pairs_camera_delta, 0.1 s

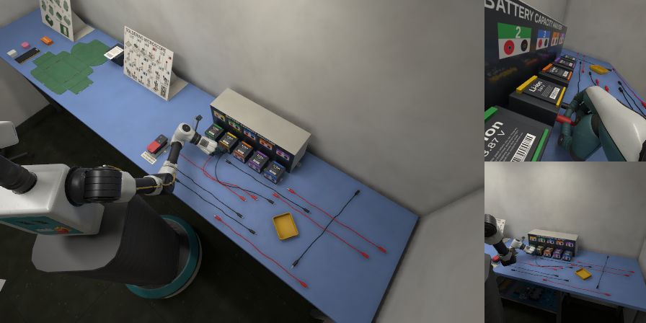R -119 -65 1393, 48 29 83, 73 39 -56, 0, tips 16 36 105, 18 57 108, 6 45 63, -10 43 56, -22 42 51. Base. Camera 1207, -3 -49 -87

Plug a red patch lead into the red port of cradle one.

position x=+4 y=-10 z=+3 rotation rx=+0.2 ry=-0.2 rz=-0.3 thumb thumb_x=+5 thumb_y=+21 thumb_z=-14 index index_x=+5 index_y=-22 index_z=-16 middle middle_x=+0 middle_y=+0 middle_z=+0 ring ring_x=+0 ring_y=+0 ring_z=+0 little little_x=+1 little_y=+0 little_z=+0 | base forward=+0 left=+0 turn_left=+0.0
